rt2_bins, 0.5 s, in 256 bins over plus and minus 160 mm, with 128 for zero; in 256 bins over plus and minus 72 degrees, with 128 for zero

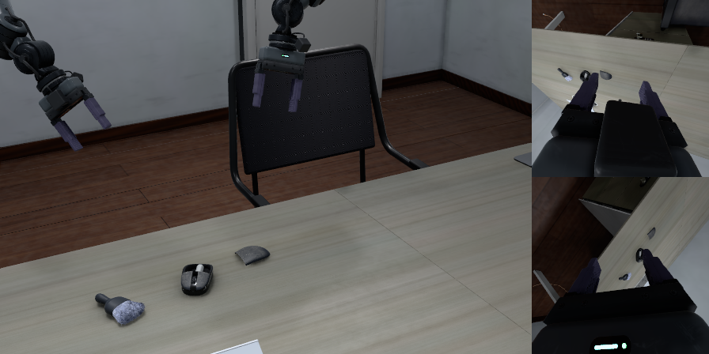R 322 -297 950, 52 37 -77, 36 72 59, 75. L 449 95 988, 23 -29 -93, 21 95 -25, 75. Base. Camera 1921 -657 1557, -82 40 -41, 45 89 -2

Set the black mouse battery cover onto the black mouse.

0 176 144 109 63 122 187 52 125 113 123 135 123 199 52 128 128 128
